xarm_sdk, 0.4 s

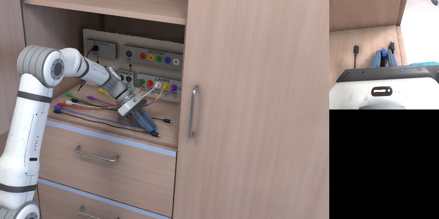R 575 -173 17, -1 -74 -67, -100 1 0, 20. Base. Camera -530 -619 655, 85 31 -43, 36 -93 5
arm.set_servo_cartesian([574.6, -172.7, 17.0, -179.9, -48.0, -90.8])
arm.set_gripper_position(153)
base.move(0.0, 0.0, 0.0)

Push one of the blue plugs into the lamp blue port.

arm.set_servo_cartesian([575.0, -172.6, 16.9, -179.9, -47.9, -90.8])
arm.set_gripper_position(0)
base.move(-0.1, 0.0, 0.0)
